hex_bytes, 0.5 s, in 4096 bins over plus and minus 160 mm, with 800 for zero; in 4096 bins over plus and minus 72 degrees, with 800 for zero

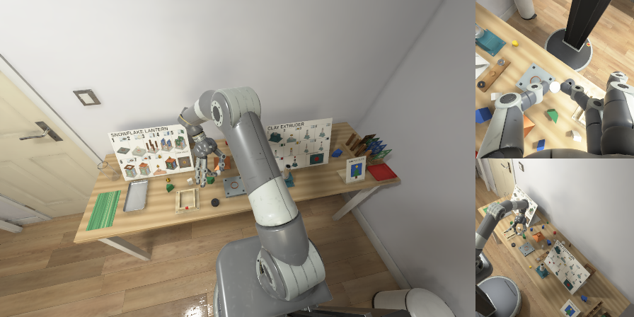R -100 704 505, 40 82 -40, -71 0 -70, 19, tips 0 -22 176, 30 108 170, 0 20 178, -30 106 171. Camera 1697, 0 77 64, 100 0 0

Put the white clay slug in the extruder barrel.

B1340A8A494880C621F81800800800800800800800800800800800800
